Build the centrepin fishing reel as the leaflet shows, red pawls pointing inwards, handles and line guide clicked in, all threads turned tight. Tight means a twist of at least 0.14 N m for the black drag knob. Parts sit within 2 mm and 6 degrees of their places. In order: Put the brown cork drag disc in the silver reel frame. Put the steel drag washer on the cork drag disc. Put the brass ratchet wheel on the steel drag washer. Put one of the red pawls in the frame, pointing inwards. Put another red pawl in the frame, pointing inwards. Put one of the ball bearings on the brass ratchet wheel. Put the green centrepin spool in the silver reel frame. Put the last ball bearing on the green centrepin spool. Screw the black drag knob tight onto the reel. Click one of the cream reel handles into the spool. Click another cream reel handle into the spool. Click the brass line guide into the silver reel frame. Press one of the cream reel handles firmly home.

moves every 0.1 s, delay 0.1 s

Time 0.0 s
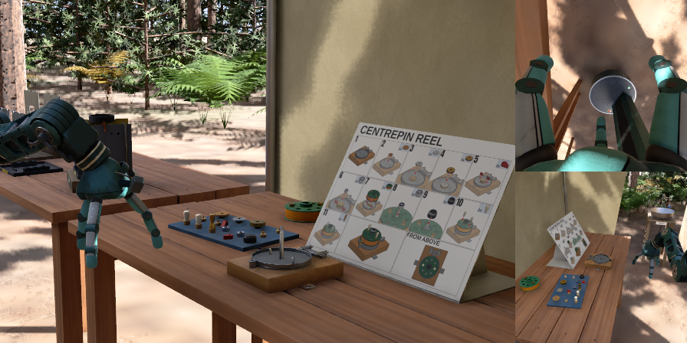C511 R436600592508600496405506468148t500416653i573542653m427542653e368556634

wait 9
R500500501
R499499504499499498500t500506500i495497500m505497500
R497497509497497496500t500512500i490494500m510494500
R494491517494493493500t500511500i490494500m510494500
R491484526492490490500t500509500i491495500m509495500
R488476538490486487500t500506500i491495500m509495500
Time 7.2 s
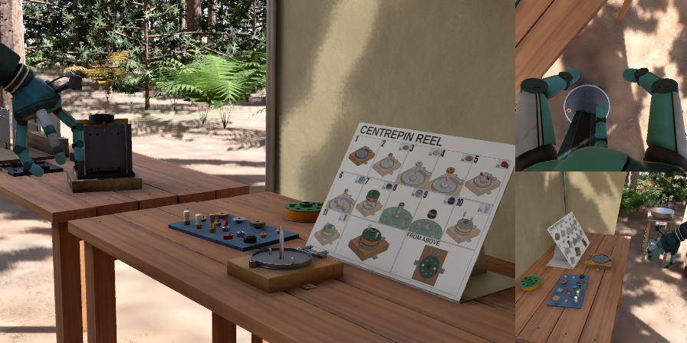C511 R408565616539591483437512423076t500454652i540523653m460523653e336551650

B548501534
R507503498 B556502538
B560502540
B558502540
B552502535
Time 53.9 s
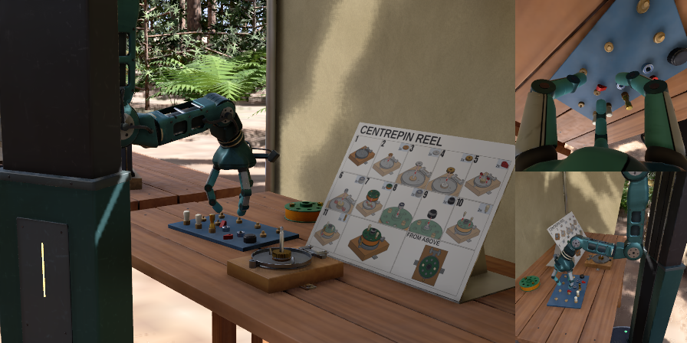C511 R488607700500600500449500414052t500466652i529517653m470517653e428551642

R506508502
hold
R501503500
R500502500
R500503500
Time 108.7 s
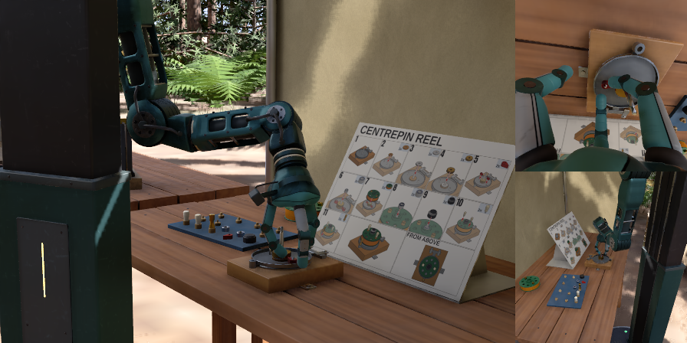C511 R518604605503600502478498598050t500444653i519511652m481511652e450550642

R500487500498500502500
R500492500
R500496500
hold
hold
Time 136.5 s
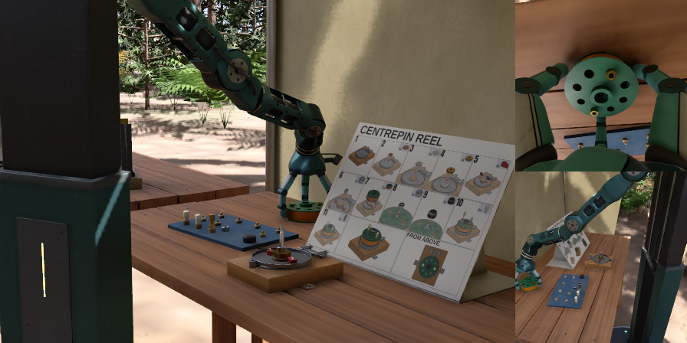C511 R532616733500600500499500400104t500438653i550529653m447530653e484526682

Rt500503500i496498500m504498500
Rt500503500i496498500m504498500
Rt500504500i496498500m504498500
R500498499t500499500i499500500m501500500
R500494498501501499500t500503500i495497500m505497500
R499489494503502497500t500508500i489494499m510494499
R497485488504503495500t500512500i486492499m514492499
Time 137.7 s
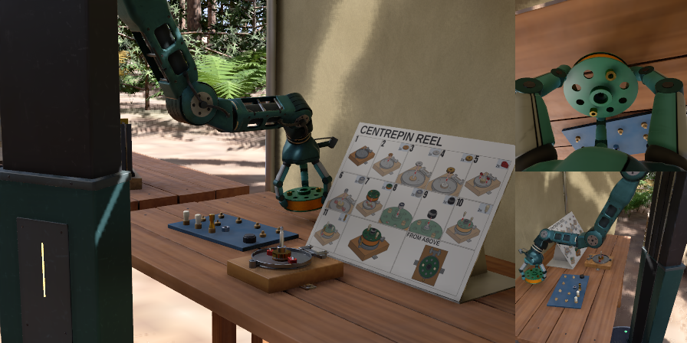C511 R530604723514599511490512401094t500442653i546527652m452527652e464544665

R491468445512515485500
R490473439511516486500
R490481436508517489500
R491490435505518493500
R492496436502518496500
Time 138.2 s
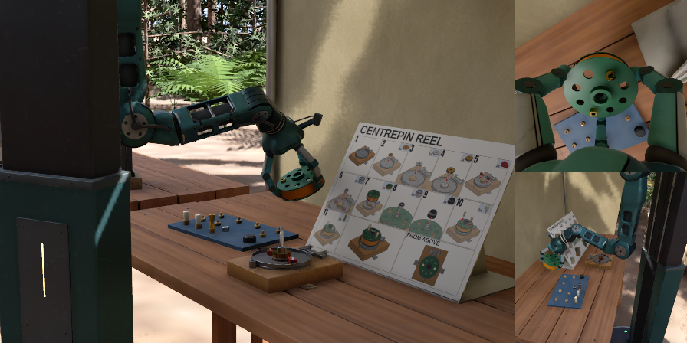C511 R525590694540589521471534411094t500442653i546527653m452527652e434552647

R492499436500519498500
R492500436499519500500
R492500435498519502500
R493500435498519505500
R494500435498518510500
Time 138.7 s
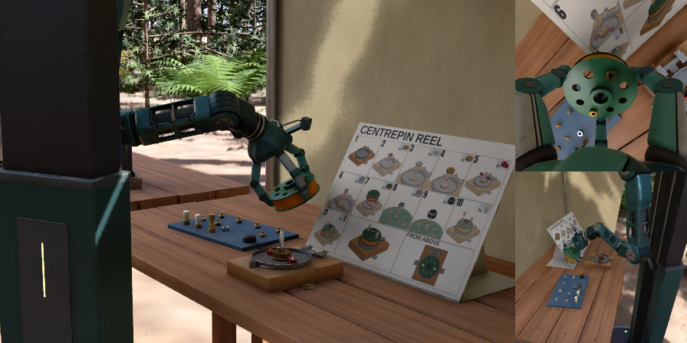C511 R520588660547588508444537426094t500442653i546527653m452527652e417550648

R495500436498518515500
R496500438500517519500
R496500443501516521500
R497500450502513521500
R498500461502510518500
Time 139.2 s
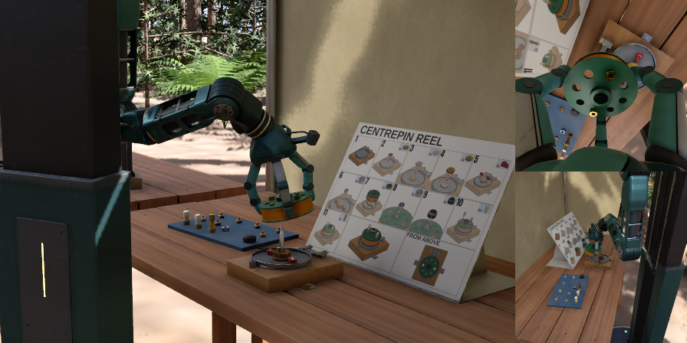C511 R515589628522598497417517447094t500442653i546527653m452527652e430552649

R499500473502508513500
R499500483502505509500i488492498
R499501492i488492498m512493499
Ri488491498
R500501500i488492498
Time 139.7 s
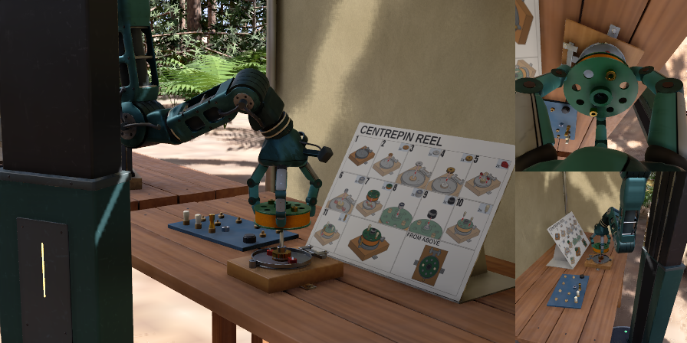C511 R513589615500600500409500458094t500442653i546526652m452527652e444551641

Ri488492499
Ri488492499
Ri488491499
Ri488491499
Ri488491499
Ri488491499
Ri488491499
Ri488491499
Ri488491499
R500502500i488491499
R499508500i488491499
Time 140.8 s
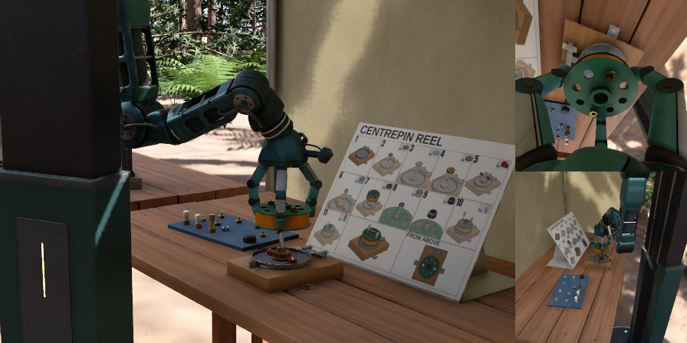C511 R513590615500600500409500458094t500442653i546526652m452527652e443551641

R498514499i488491499
R499517499i488491499
R500518500i488491499
R500518500t500509499i488491499
R500517500i488491499
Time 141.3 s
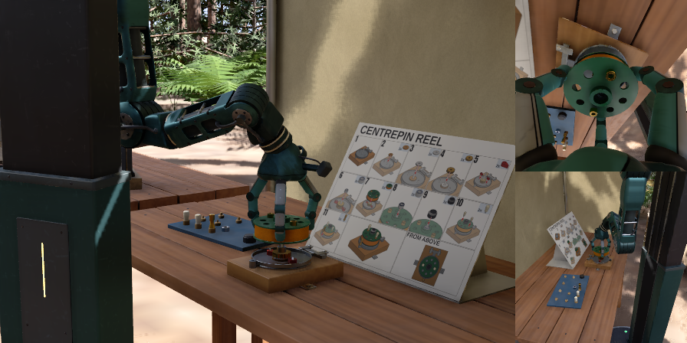C511 R513597615500600500409500458094t500442653i546526652m452527652e442551642

R499515500i488491499
R499512500i488491499
R500507500i488491499
R500503500i488491499
R500501500i488491499
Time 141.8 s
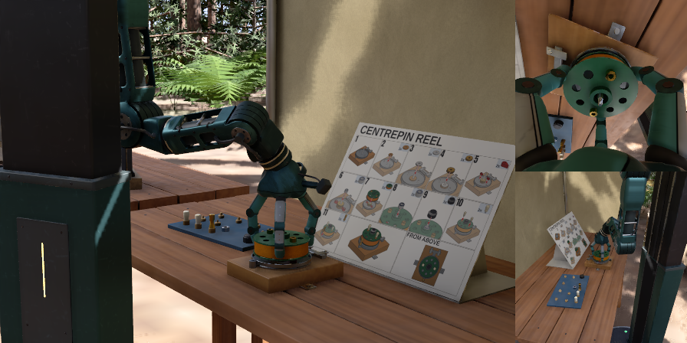C511 R513604615500600500409500458094t500442652i546526652m452527652e441551643

Ri488491499
Ri488491499
Ri488491499
Rt500505500i493494500m507495500
R500499500t500501500i499499500m501499500
R500498500t500499500i501500500m499500500
R500498500t500499500i501501500m499501500
R500496500t500498500i501501500m499501500
R500493500t500498500i502501500m498501500
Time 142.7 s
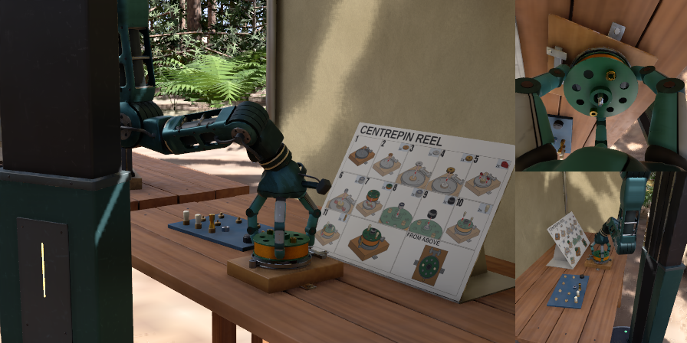C511 R513604615500600500409500458097t500441652i548527652m451528652e441551643

R500490500t500493500i509505500m493504500
R500486500t500492500i511506500m491505500
R500485500t500494500i510506500
R500487500t500500501i503502500m498501500
R500491500t500502500i499499500
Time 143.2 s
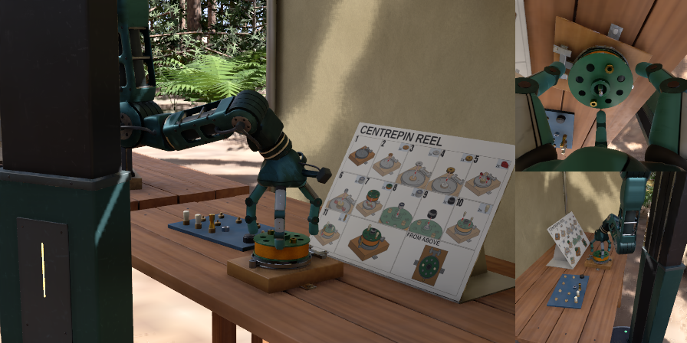C511 R513598615501600500409500458117t500432652i558533653m443533652e442551642

hold
Rt500501500
hold
hold
R498497504500498499500t500504500i496498500m504498500
R496494508499495498500t500509500i492495500m509495500
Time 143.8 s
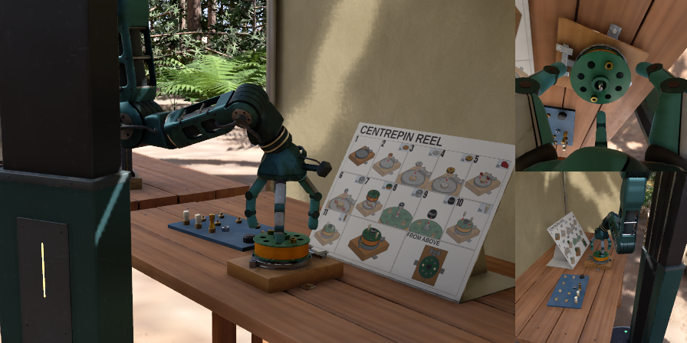C511 R513596615501600500409500458115t500434653i557533653m443533652e442551642

R493493515498490495500t500511500i490494500m510494500
R490493522497485493500i490494500m510494500
R486493532496480492500t500505500i490494500m510494500
R484494539496475491500t500504500i490494500m510494500
R481496543497471492500t500505500i490494500m510494500
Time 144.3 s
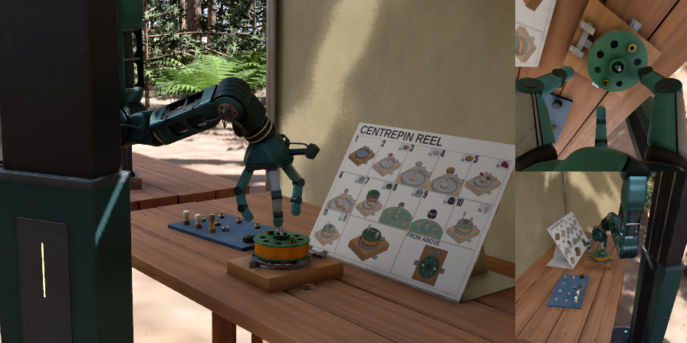C511 R508592627512599496424507435086t500446653i543525653m457525652e433552647

R480498546497468493500t500507500i490494500m510494500
R480500548498467495500t500511500i489494500m510494500
R480500549498467497500t500512500i489494500m510494500
R480500550498467500500t500512500i491495500m509495500
R480501550498467502500t500512500i495497500m504497500
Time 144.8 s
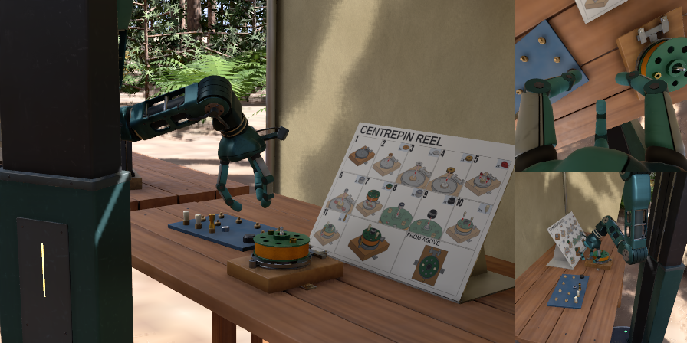C511 R498591652523597501474507404054t500460653i528516653m471516653e419550652

R480505549498466504500t500503500
R481509548497467505500t500504499i493496498m507496498
R483516546496469507500t500503500i499499500m502499500
R485523542495472509500t500503499i498499499m502499499
R488528536495476509500t500506498i495497498m505497498
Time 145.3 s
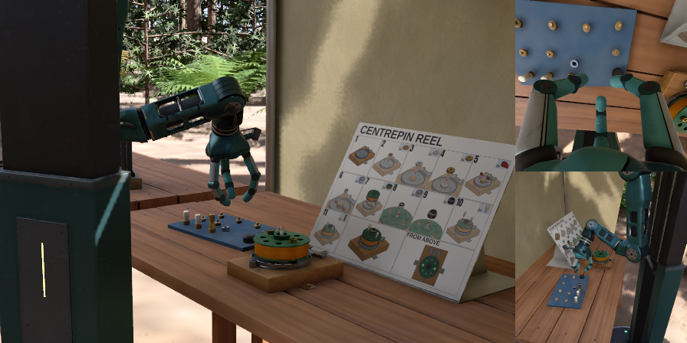C511 R488596678512599506532501405038t500469652i522513652m478513652e422551645

R490529529495481508500t500503500i502501500m499501500
R493525520496487506500t500502500i498499500m503498500
R496519512498492504500t500504499i495497498m506497498
R498512506t500499501i501501501m499501501
R499505502500499501500t500499501i504502501m496503501
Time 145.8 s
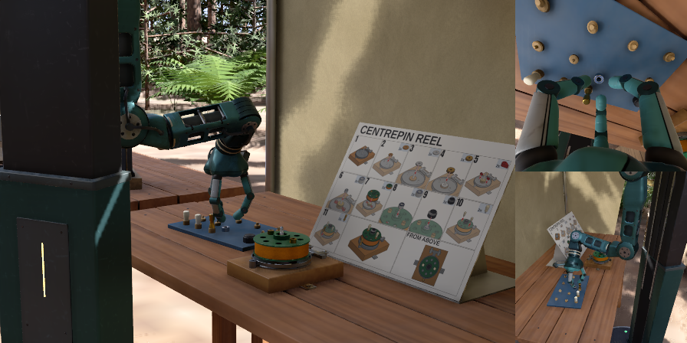C511 R484609689500600500556500417028t500474651i518510651m482510650e433552646

R500501500
hold
hold
hold
hold
R499505500t500505500i496498500m503498500
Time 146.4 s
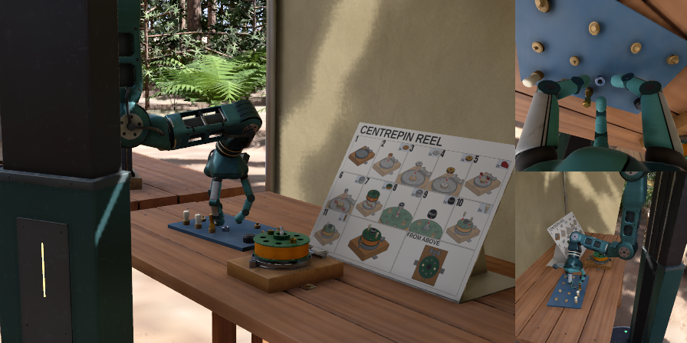C511 R484610689500600500556500417037t500473652i523513652m477513652e434552647

R499509501
R499511501t500505500
R500510501t500505500i496498500m503498500
R500507501t500505500i496498500m503498500
R500504501t500505500m503498500
